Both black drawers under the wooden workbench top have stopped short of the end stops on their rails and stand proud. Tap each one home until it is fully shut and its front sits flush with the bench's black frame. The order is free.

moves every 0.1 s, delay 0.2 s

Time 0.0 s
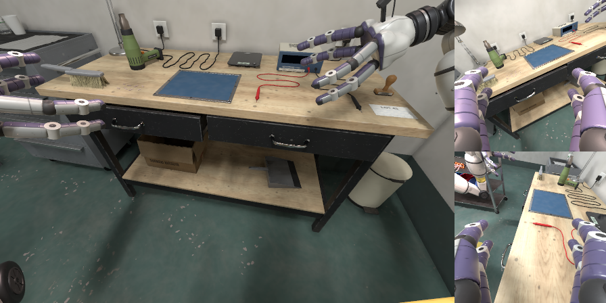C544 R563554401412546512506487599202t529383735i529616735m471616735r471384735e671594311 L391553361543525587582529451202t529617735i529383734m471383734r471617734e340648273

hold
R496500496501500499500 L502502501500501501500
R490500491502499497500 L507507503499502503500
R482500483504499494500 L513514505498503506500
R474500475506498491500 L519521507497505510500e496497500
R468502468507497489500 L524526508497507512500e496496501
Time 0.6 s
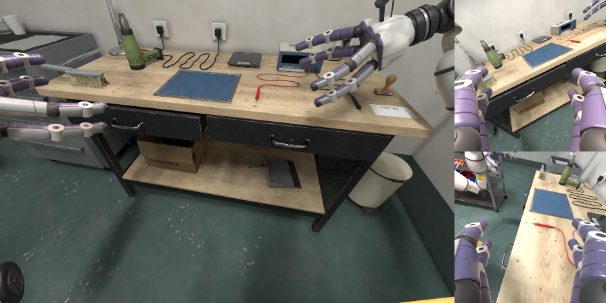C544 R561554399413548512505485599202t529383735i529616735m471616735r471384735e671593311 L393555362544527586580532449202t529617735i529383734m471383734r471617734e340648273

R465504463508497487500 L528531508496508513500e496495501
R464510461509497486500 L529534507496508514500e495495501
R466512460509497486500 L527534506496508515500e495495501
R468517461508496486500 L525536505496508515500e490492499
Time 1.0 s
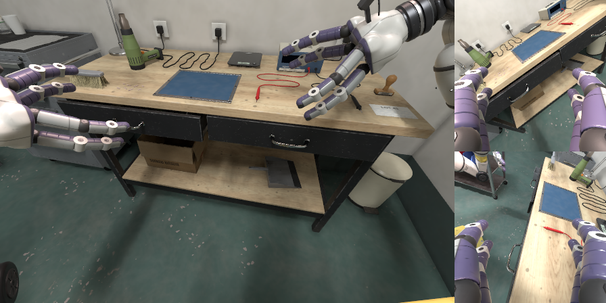C544 R547556385422561516499474596202t529383735i529616735m471616735r471384735e671589312 L404567365546539580568542440202t529617735i529383734m471383734r471617734e338646273

R468522461508496485500 L526537505496509515500e475483493
R471528463508497485500 L524538504497509515500e476483494
R473533466507497485500 L522538503497509515500e487488499
R477538470507497486500 L522538502497509515500e498496504
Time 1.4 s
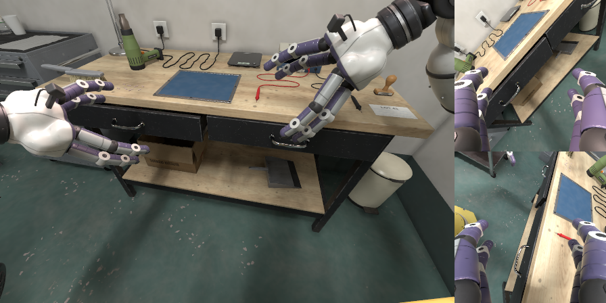C544 R534565370436574523489462592202t529383735i529616735m471616735r471384735e668584317 L415583368543553573550553432202t529617735i529383735m471383734r471617734e333642273

R480542474506498486500 L520538502498508515500e500495505
R483547477506499487500 L519539502498508515500e500496505
R485551481505499487500 L518540503498508515500e501496506
R489554486505499487500 L516539502498509515500e502497506
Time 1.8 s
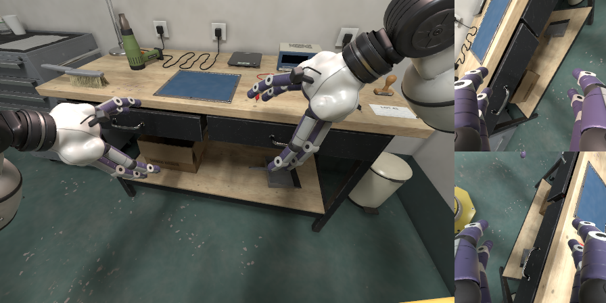C544 R526581358452582531479455587202t529383735i529617735m471617735r471384735e662582322 L423599369538564567529560426202t529617735i529383735m471383734r471617734e330639274

R491555491504500488500 L514539502498509516500e503497507
R493557497504501489500 L512539502498508516500e502495507
R495558501504501490500 L512540503499508516500e492485506
R497553504504501492500 L509537503499508514500e488481505
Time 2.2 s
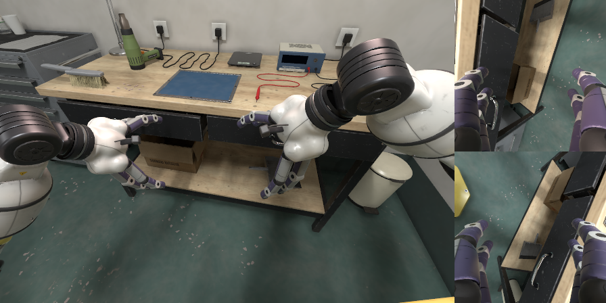C544 R522601354465586538472452583202t529383735i529617735m471617735r471383735e655585327 L428614370530572562509563423202t529617735i529383734m471383734r471617734e331637276

R499549505503501493500 L506533503499507513500
R500540507502501494500 L503526503499506510500
R500530506501501496500 L502520502499505507500
R500515504 L501511501499503504500
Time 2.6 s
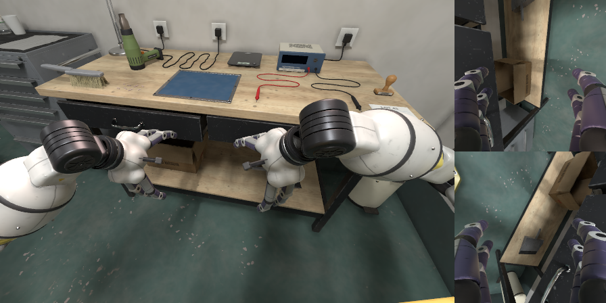C544 R521626355479587544467451581202t529383735i529617735m471617735r471383735e649594328 L432632371518579559484561422202t529617735i529383735m471383734r471617734e328631279

R501506501500500499500
hold
hold
R500500502 L500500501
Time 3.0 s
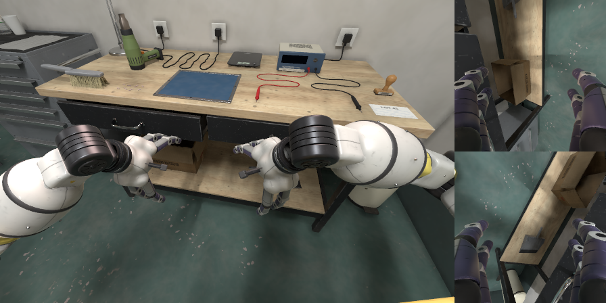C544 R521632357481587545466451580202t529383735i529617735m471617735r471383735e648598327 L432636371516580557478560423202t529617735i529383735m471383735r471617734e329631280

R501500506 L501500506
R502499511 L503500513
R504499518 L505499521e510501510
R505499522 L505499527e513500513
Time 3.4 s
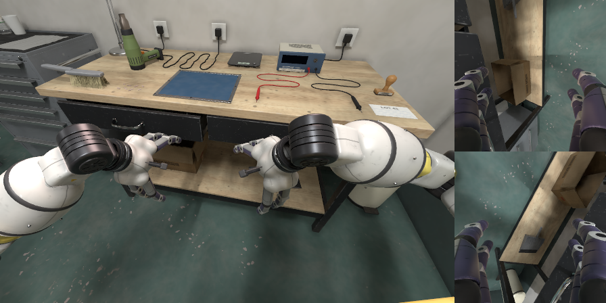C544 R522632358482587545466451581202t529383735i529617735m471617735r471383735e648598327 L432636373516580557478559423202t529617735i529383735m471383735r471617734e329631281

R505500524 L506499530e513499514
R506501527 L506500533m500495498
R506501526m500506498 L506501531m500494498
R506501523m500506498 L505500527m500494498
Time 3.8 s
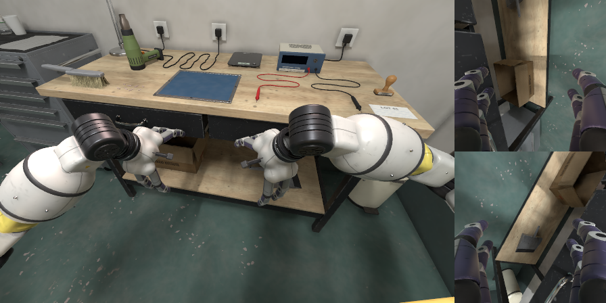C544 R523632367481587545465451580202t529383735i529617735m471612736r471383735e650597326 L435635384516580557478559423202t529617735i529383735m471387736r471617734e334630286

R505500519m500506498 L504500522m500494498
R504500516m500507498 L504499518e508501506
R502500510m500503499 L503499512
R502500507m500502499 L502501508m500497499
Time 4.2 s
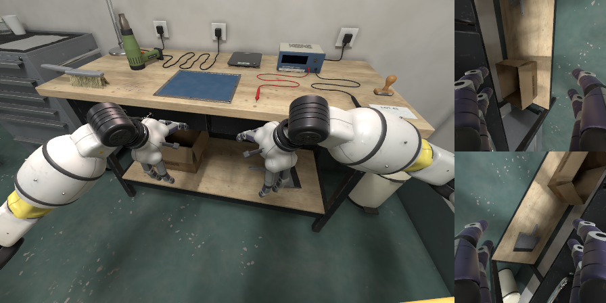C544 R525632376482588545466452581202t529383735i529617735m471617734r471383735e652596325 L437636395516581556478559422202t529617735i529383735m471382734r471617734e338628291

Rm500505498 L500503506500500500500
R501502505m500507497 Lm500491497
Rm500509496 Lm500489496
R502502504m500510496 Lm500488496
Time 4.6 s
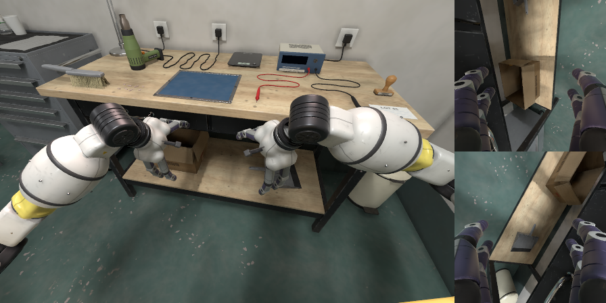C544 R525632377481587546465450579202t529383735i529617735m471612736r471383735e653596325 L438635397516579559479561424202t529617735i529383735m471389737r471617735e339629292

R502502502m500512496 L500502502m500487495
R500501496m500512496 L498502496m500486495
R498501487m500513495 L496501487m500485494
R494500472e495500503 L494499472m500488495e489502490
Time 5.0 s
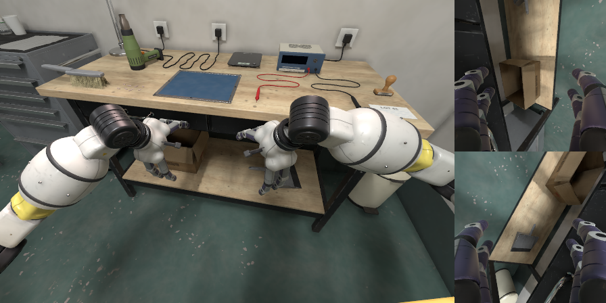C544 R525632377481587546465450579202t529383735i529617735m471613736r471383735e653596325 L437635396516579560479562424202t529617735i529383735m471388736r471617735e339629291

R492500459m500499500e492501505 L492499459m500499500e485505483
R490500454m500494503e489503506 L491501453m500507503e482505479
R490501455m500493503e485504508 L491501455m500508503
R493501464e486500508 L492501465m500506502e479491487
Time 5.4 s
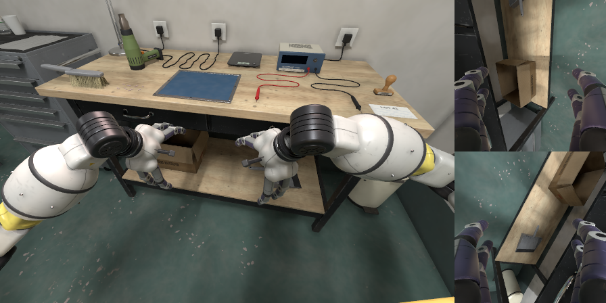C544 R523632364481587546467450580202t529383735i529617735m471622732r471383735e651597326 L435635384516579559479561423202t529617735i529383735m471376732r471617735e335630287

R495501475e491492508 L494502476e478482493
R497500488e496490506 L497501488e486484499
Re498494503
hold
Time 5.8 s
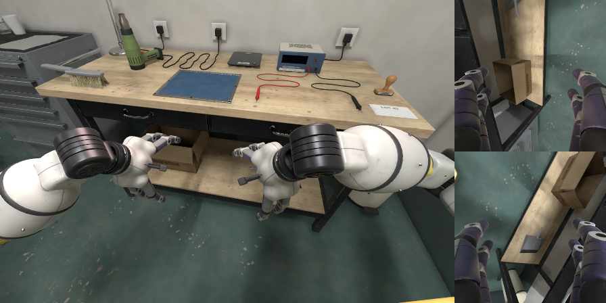C544 R520632351481586547467450580202t529383734i529617735m471617734r471383735e647597328 L432635371516579559479561424202t529617734i529383735m471383734r471617735e326628279

hold
hold
hold
hold
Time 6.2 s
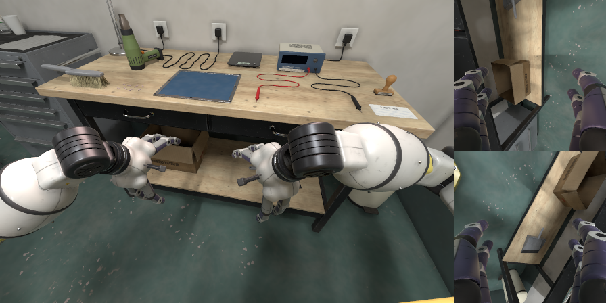C544 R520632351481587545466451580202t529383735i529617735m471617734r471383735e647595329 L432635370516580558479560423202t529617735i529383735m471383734r471617735e325626280

hold
hold
hold
hold
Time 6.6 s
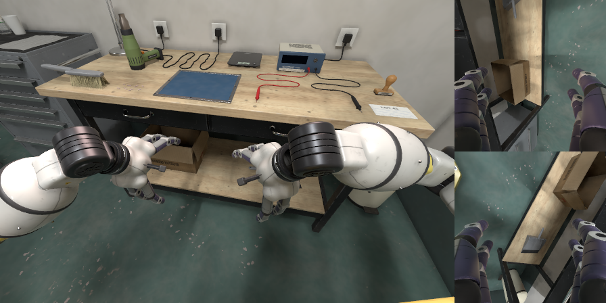C544 R520632351481587545466451581202t529383735i529617735m471617734r471383735e647595329 L432635370516580557478560423202t529617735i529383735m471383734r471617735e325626280

hold
hold
hold
hold
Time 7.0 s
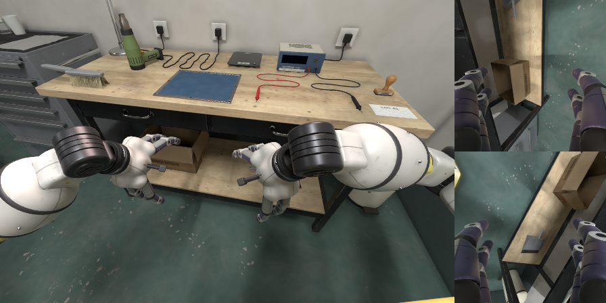C544 R520632351481587545466451581202t529383735i529617735m471617734r471383735e647595329 L432635370516580557478560423202t529617735i529383735m471383734r471617735e325626280

done
